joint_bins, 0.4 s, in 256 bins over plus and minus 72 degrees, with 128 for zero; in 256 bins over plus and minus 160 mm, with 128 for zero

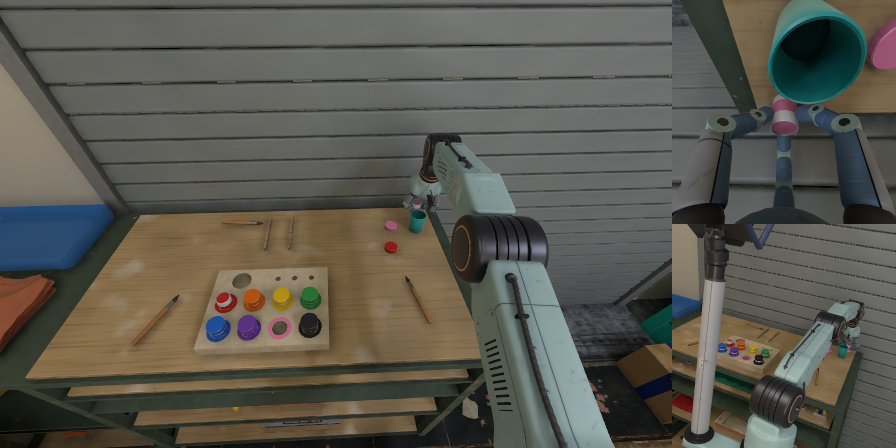R joints 7 57 32 2 60 -65, 750 -90 53, 33 -3 -94, 50 85 15, 28, tips 0 -21 146, 20 11 146, -19 11 146. Torso joints 167. Base. Camera 63 206 622, 73 -3 -69, -5 -100 0

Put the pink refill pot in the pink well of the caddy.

128 125 126 128 134 128 25 128 128 128 128 128 128 128 128 128 128 128 128 128
